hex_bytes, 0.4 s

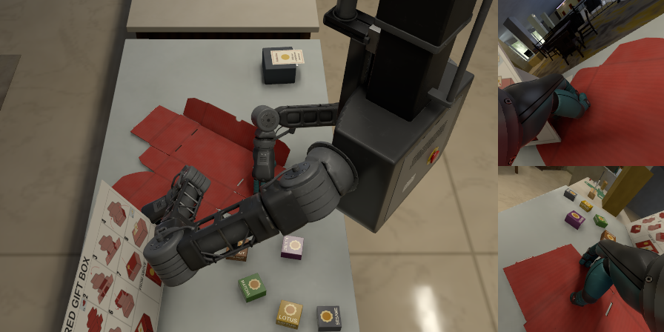R 69 1400 1076, 5 100 -1, -12 0 -99, 66, tips 13 10 123, 22 90 125, 6 91 123, -12 92 122. L -264 1415 941, -9 99 -4, 96 10 26, 0, tips 35 -65 102, 21 -42 63, 5 -40 64, -10 -37 59. Base. Camera 1416, 1 77 64, 100 -1 0

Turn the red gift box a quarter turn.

80080080080080080042E80080080080080080080080080080080080082699D7DE800800800FFF800800800800800800800800800800800800800800800
